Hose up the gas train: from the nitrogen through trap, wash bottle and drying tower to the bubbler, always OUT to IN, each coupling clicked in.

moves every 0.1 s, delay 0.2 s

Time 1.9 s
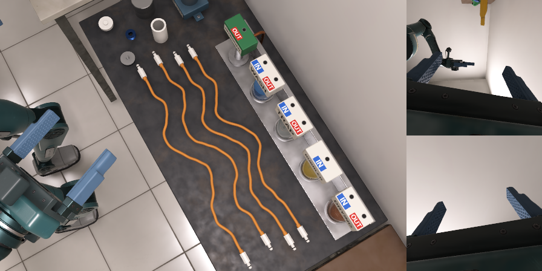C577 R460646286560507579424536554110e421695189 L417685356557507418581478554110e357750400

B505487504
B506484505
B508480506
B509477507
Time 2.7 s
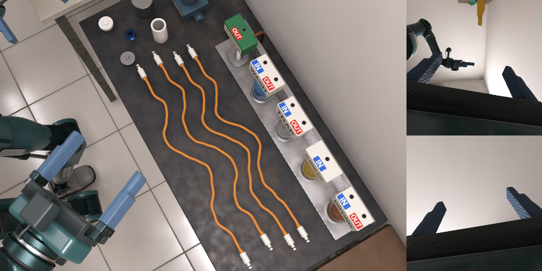C577 R472646277558507581423536552110e436695179 L427685345560507420579478557110e365750387

B514465510
R500500500 B515463511
B515462512
B515462512
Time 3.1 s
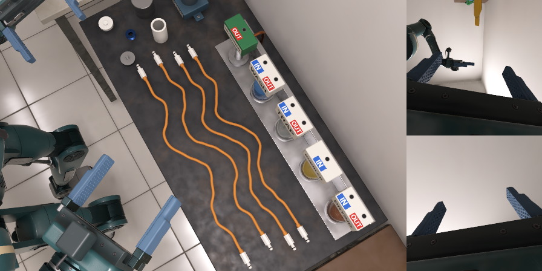C577 R484646269555507583421536549110e451695169 L437685336562507422577478559110e373750376

B515462512
B515462512
B515462512
B514463511
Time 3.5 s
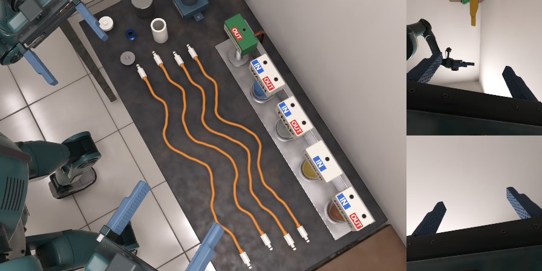C577 R498646260551507585419536546110e468695160 L449685324565507424575478563110e382750363

B514464511
B513466510
B512469510
B511471509
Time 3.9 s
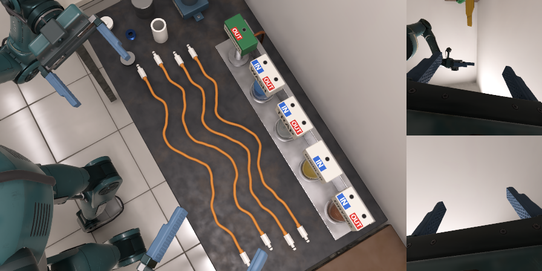C577 R509646253549507587418536544110e484695151 L458685316567507426573478565110e392750352

B511474508
B510477507
B508480506
B506483505
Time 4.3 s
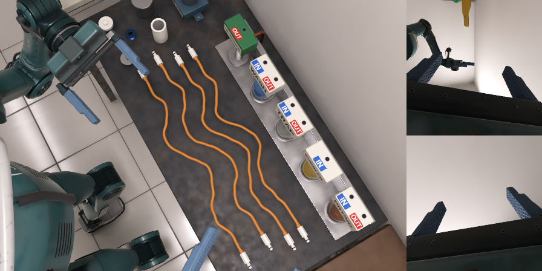C577 R519646248547507588417536542110e496695145 L466685310569507428571478566110e399750344

B505487504
B503491503
B502495502
hold
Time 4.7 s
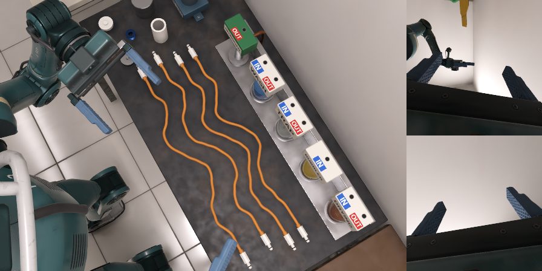C577 R524646245546507589416536541110e502695142 L470685306570507429570478567110e403750339

hold
hold
hold
hold
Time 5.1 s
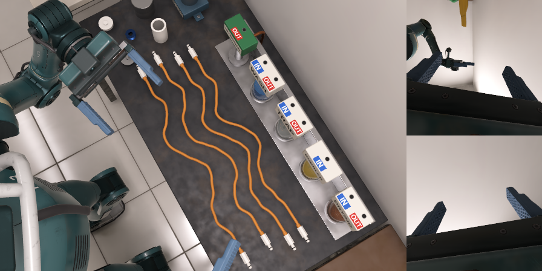C577 R524646245546507589416536540110e502695142 L470685306570507429570478567110e403750339

R498501501500498504500 L499499500496503502500
R495502503501495508495 L498498500490507504495
R492504505501492513500 L497497500484512506500
R490506507501489517494 L497496499479515509493
R488505508502487520500 L496495501476517510500
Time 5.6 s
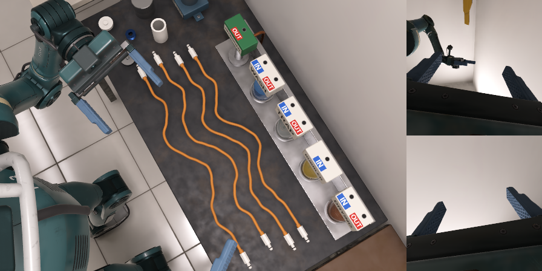C577 R522647246538511592410526535105e503694142 L469684306562500422578490562105e404751337

R487505508502487521497 L496494502475517510497
R488505509502487522500 L498493504475517511500
R489505509503487523496 L499492506475517511496
R490505509504487524500 L500493507474516512500
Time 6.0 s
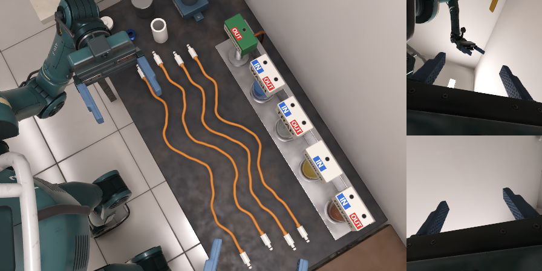C577 R517649250516517597402496517098e504694144 L468681307542477412590522538098e406754331

R490505510504487525496 L502493508474515513496e504507480
R491504511505488526500 L504492510474515513500
R493503512505488527496 L507493511475514514496
R494504513505489528500 L510494512475513515500
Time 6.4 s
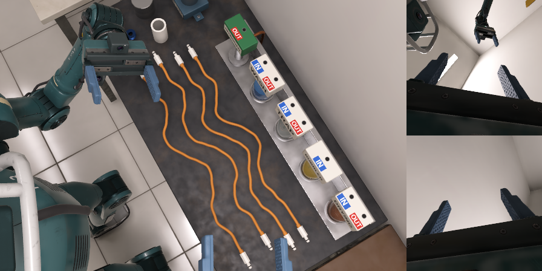C577 R513651253494513599407463499090e509700150 L468678310530453417589544507090e408757323

R495504514505490529496 L512494513475512516496
R497504514506491530500 L515495514475511517500
R499505515506492531495 L517497514476511518495
R501506516505493531500 L520499514477510518500
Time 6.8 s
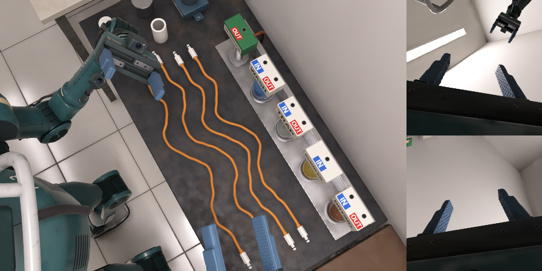C577 R511653259475499597432429482082e511709156 L472675316528430434575558470082e407759317

R503507517505495531496 L522500513478509519496
R505508518505496532500 L525502512479507521500
R505511519504498532495 L527505511480506522495e490501501
R507514520502500532500 L529509510481505523500
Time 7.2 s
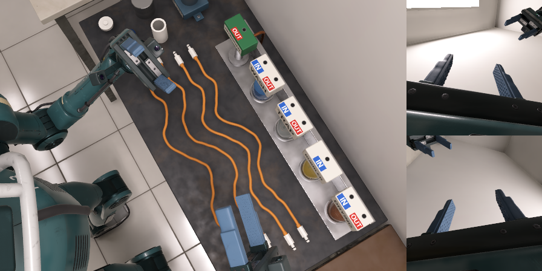C577 R512656267472475593480407469073e510718161 L483675323543420458549560436073e403759315

R509519520501501532493 L531513509483504524493
R510525521501503532500 L533518508484502526500
R511532522499506532493 L534523506486500528493
R512541522496509530500 L533532503490497529500
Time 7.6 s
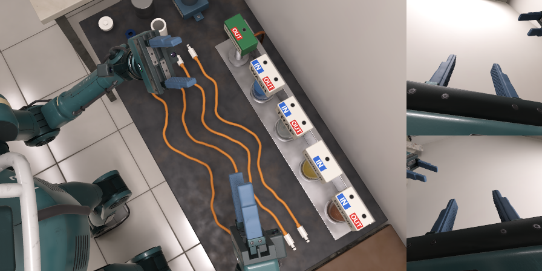C577 R514663275486464592520408467061e508721162 L494679326564428473526554420061e398758322

R513550520493512527492 L531541502494494530492
R513560516488515523500e511475497 L525549503500491530500
R512566511484517519493e511481503 L517555506505488530493
R511569506479516515500 L508558510509488531500
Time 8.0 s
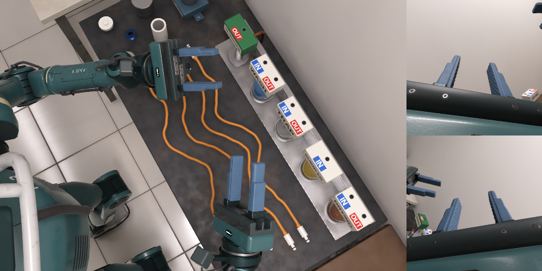C577 R519681284514470594552421467046e511713159 L509693327590458485508549413046e390741353

R510567501475514512494 L501558511512489531494
R508564496473513511500 L494556512513491531500
R506560492471512509500 L489552512513493530500
R504556487470509508500 L484549514513494530500
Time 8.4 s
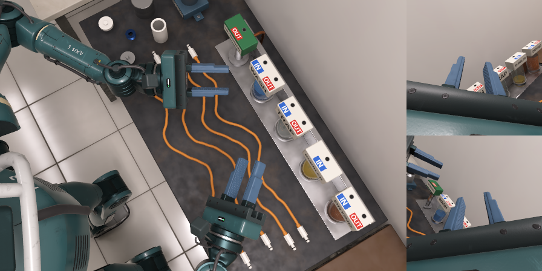C577 R524710286539505592562425478033e516708163 L512717331600502499498561421033e392719369

R504553483470508508500 L480546514513495531500
R504549480469507507500 L476542515513496531500e510480507
R502545478469506507500 L474539516512496531500e511484506
R502542475469505507500 L471537518512497531500e512489503
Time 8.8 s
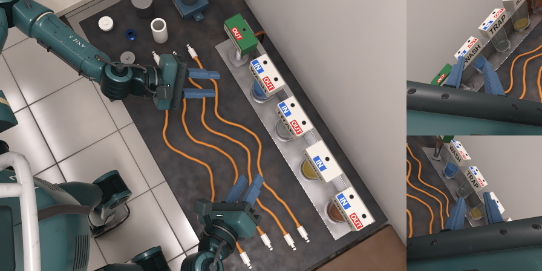C577 R526734280548547574569428501033e520704168 L505738336589545513475569432033e395710373

R501539473469505506500 L469535517511498531500e512492502
R501535471469504506500 L467530518511498531500
R500532470469504507500 L465528519511499531500
R499529468469504507500e508497524 L464525518510499531500
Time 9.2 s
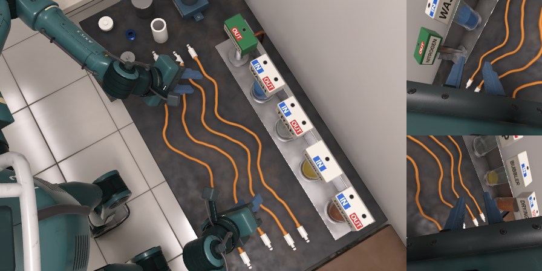C577 R527751269547578541576441527033e524703177 L492753344560576526447562442033e400706374

R498526468469503506500e507499526 L463523518509499531500
R498523467469503506500e506501525 L462520518509499532500
R498521467470503507500 L462518518509500532500
R498518468471503507500 L463515517508500530500
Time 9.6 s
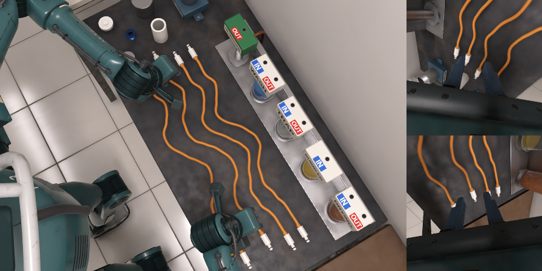C577 R527764256540592498582465545033e527702187 L476764351520590538423539449033e406705374

R497515470473503506500e502502523 L465513515507499528500
R497511477479502505500e503495521 L472510512506499522500
R498507485486502503500e503492517 L481506508504500515500
R499503492493501502500e501496510 L491503504502500508500
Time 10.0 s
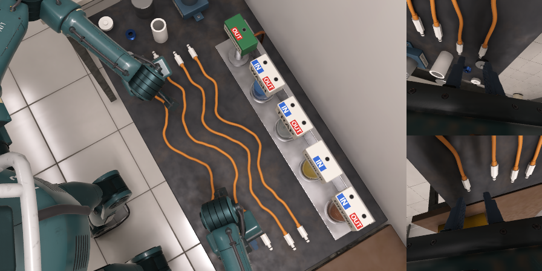C577 R526771242530586459586493550033e528703196 L461771358481586548413507451033e411707372

Re500499503 L497501501
R500501500500500500500
hold
L501501500
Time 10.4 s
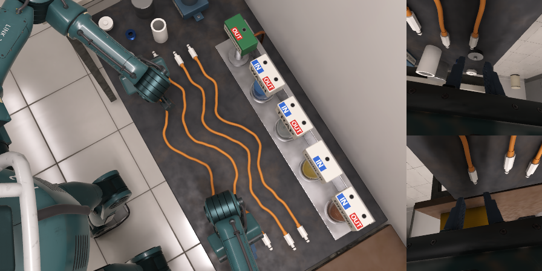C577 R525772239528582451587500549033e528701199 L457772360472582550413500452033e412707372

R500505501 L502505500
R501512502 L503511501500499500500
R502519503 L505517501500498500500
R502522503500501499500 L505520501500498499500
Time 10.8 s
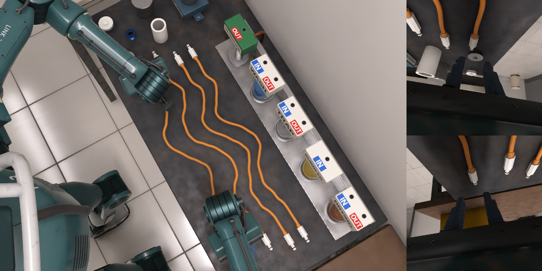C577 R525775240528582451587500549033e528703199 L458775360472582550413500451033e413708371

R501520502 L504519501
R501517502 L502517500
R500515501 L501514500
R500512500 L500512500
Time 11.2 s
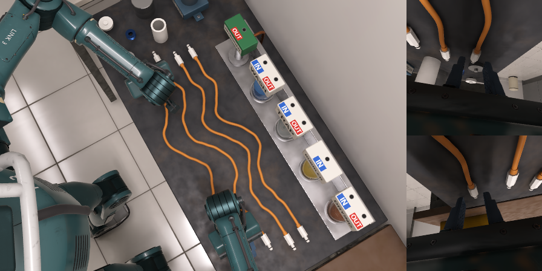C577 R526782241528582450587499548033e526707202 L460782360471582549414500449033e415712369

R500507500 L500507500
L500504500500500500500
hold
R500503500500500501500
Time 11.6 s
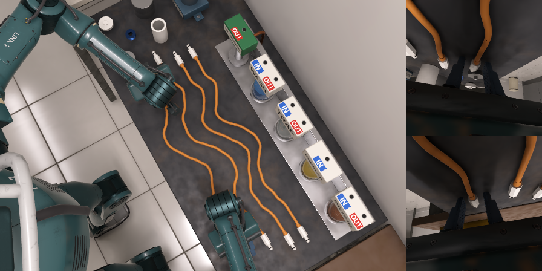C577 R526786241529582450587499549033e526709203 L460785360472582550414501449033e415713368

hold
R500503500500500501467 L500504500499500500467
hold
hold
hold
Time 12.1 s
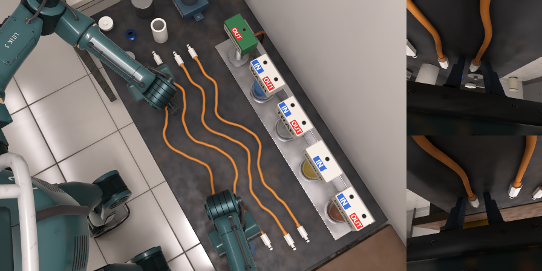C577 R526786241529582450587499548028e526709203 L460785360472582550414502449027e415713368

hold
hold
hold
hold
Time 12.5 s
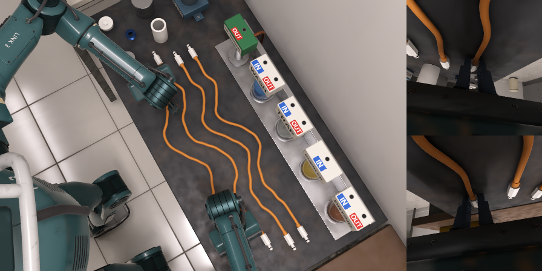C577 R526786241529582450587499549013e526709203 L460785360472582550414502449013e416713368

R499495500504501502500 L499495499495499498500
R500485502510503503500 L502486498491498494500
R502471506516504504500 L507472499488496489500
R503462510520505506500e503475464 L509463498485494486500e472476514
R503461514523506507500e500476462 L510462500482493484500e467474513
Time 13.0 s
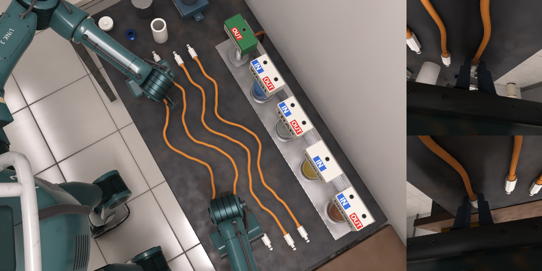C577 R527780242524589461589496545013e527705195 L461779360478589540416504446013e410709371

R502465517525506507500e496482464 L511466501481494483500
R502468519525506506500 L511470502481494482500
R503470520524506506500 L511471502482494482500
R503471521524506507500 L512472503482493483500
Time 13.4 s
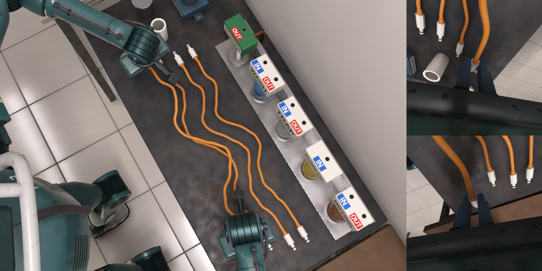C577 R528762250511599498594490534013e526696179 L466762360503599510424509436013e395700376

R503472522525506507500 L512473504481493483500
R503472522525506507500 L512473505481494482500
R503472523525506507500 L512473505482494482500
R505472525524507506500 L515472505482492482500
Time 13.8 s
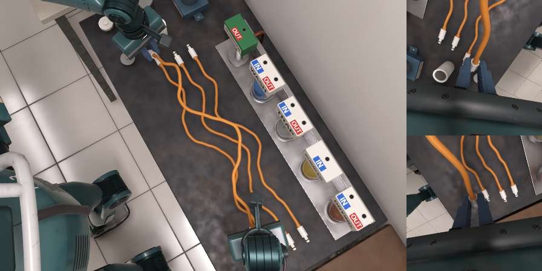C577 R529750260502594533597490522013e522694168 L472749362530594485433510427013e382695375

R507471528524508506500 L519472506483490482500
R508472534523510505500 L524473507485488483500
R510474540521512504500 L529474507486486484500
R513477547518513503500e510505521 L535477506488483485500
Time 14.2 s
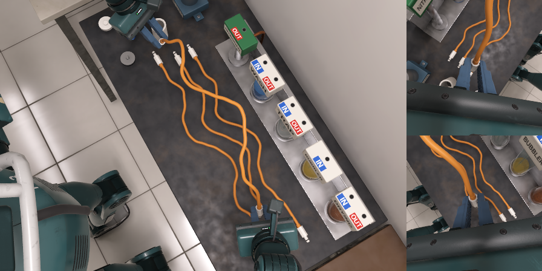C577 R532737273501578563600494506013e520695164 L480737365556578471447507415013e375692374

R516479552515515502500 L541480506491480487500
R518484555511516501500 L545485507495477491500e521504504
R518489556508516500500 L547489506498476494500
R519492556505517499500 L548492505499476495500
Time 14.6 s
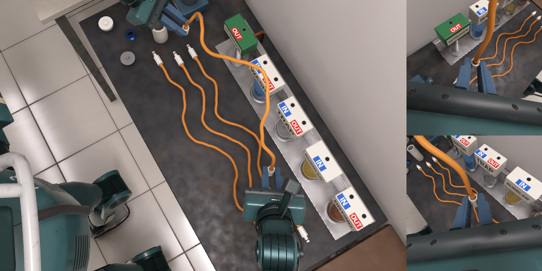C577 R538729296514564576599498483013e525698177 L498729368575564483476502403013e380694375

R519493555504517499500 L546494505499477496500
R517495548503515499500 L541494505500479496500
R515498539502513500500 L534497505500482497500
R513500531502510500500 L527500505500485498500
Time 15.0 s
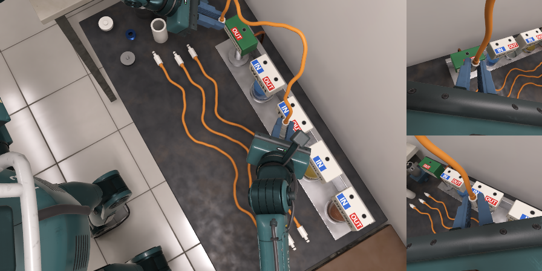C577 R545727316530560575593499464013e528702200 L515726370580559504504501400013e396698376

R512504525502509499500 L522504505500487498500
R511511516501507499500 L516510505501490499500
R510514508500505499500 L511514505501494500500
R506510503 L505511503500497500500
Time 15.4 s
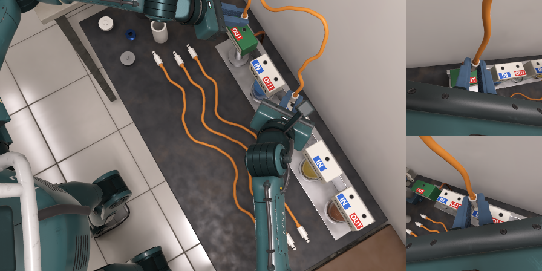C577 R551730327540558571587500451013e526705213 L525729372579557520525500403013e407703374

R502504501
L500500500
hold
L500500500
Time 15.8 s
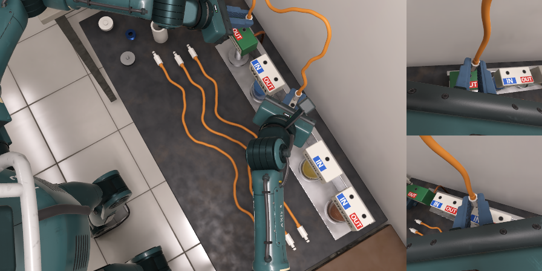C577 R552731328541557571586500450013e525706214 L526731373579557521526499404013e409704373

hold
hold
R500504499 L499503500
R501509498 L498506499501500501500
R501513497 L497509499
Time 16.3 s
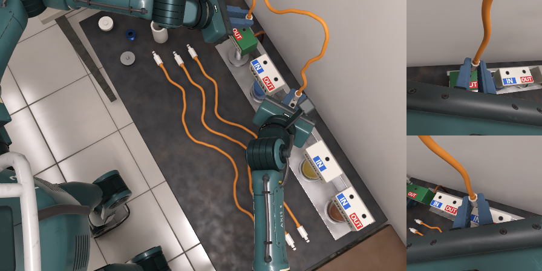C577 R552731328541557571587500450013e525707214 L526731373579557521526499403013e408704373

R501513497 L498510499
R500513499500500501500 L499511500
R500511500e499502500 L499511500
R500511500499500500500e499501501 L500511500500500501500
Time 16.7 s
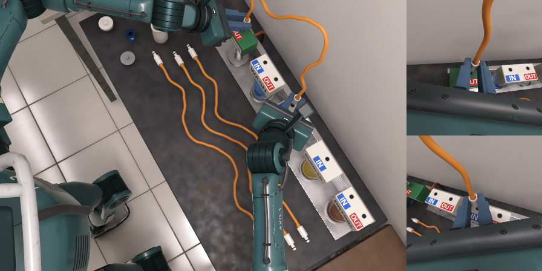C577 R552737327541558571586500450013e525709213 L525735373579558522526501404013e408706373

R500509499e499502501 L500509500
R500507500
L500507500
hold
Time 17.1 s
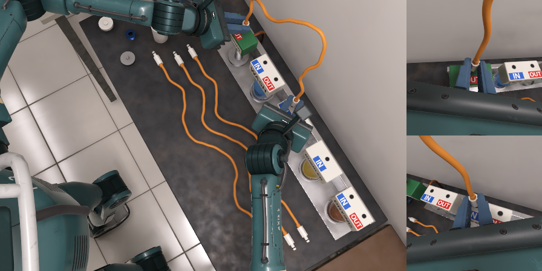C577 R552739327541557571587500450013e524710213 L525737373579558522526501404013e408707373

hold
R500511500498500502500 L500512500499501502500
R500516500497500502500 L500517500498501503500
R500521499497500503500 L500521500498500504500
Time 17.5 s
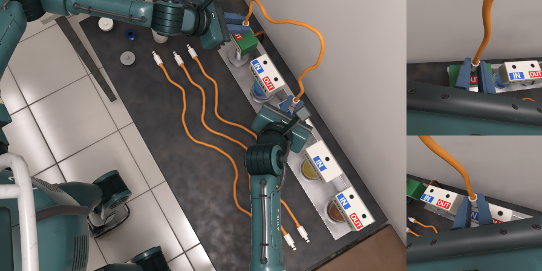C577 R552740327541557571587500450013e524710213 L525737373579557522526501403013e408707373

R500522499496500503500 L499522499499500505500
R500525499 L499527499
R500529499494501504500 L499531499498500506500
R500532499 L499533499497500508500
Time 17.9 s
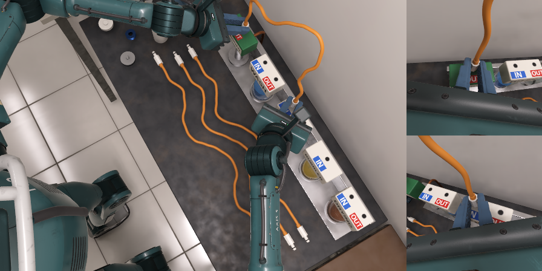C577 R552741327541557571587499450013e524711213 L525739373580556522526501403013e408708372

R500533499 L499535499
R500533499
hold
R500529499493500505500 L499533499
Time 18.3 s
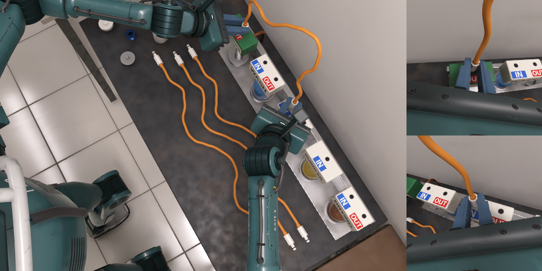C577 R552742327542556571586499450013e523712214 L525739373580556522526501403013e408708372

hold
hold
hold
R500522499495500504500 L500523499498500507500
R500514500496500504500 L500516499498500505500
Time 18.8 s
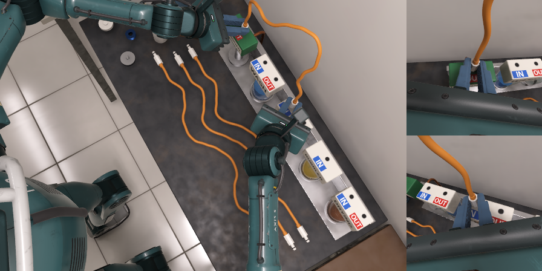C577 R552742327542557571586499450013e523712214 L525740373580557522526501403013e408709372

R500508500498500503500 L501508499499500503500e501496501
R500501500499500502500 L501502499499500502500
R501498500500500501500 L501499499500500501500
R501496500 L501496499500500500500
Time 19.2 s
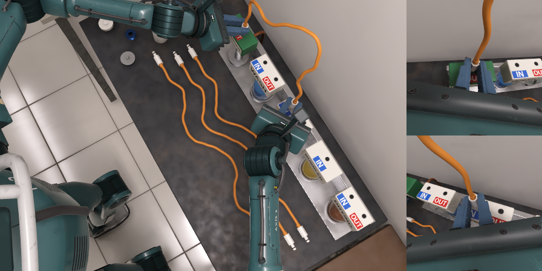C577 R552742327541557571587500450013e524712213 L525740373579557522526500403013e407708373

R501495500
hold
hold
hold
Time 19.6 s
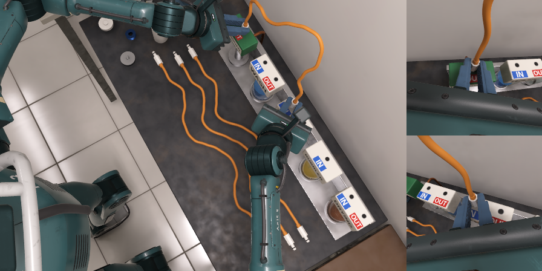C577 R552742327541558571587500450013e524712213 L525740373578558521526500404013e407707373

hold
R500497500501500499516 L501498499501501499516
R500499500 L501499499
R500500500
L499504501
hold
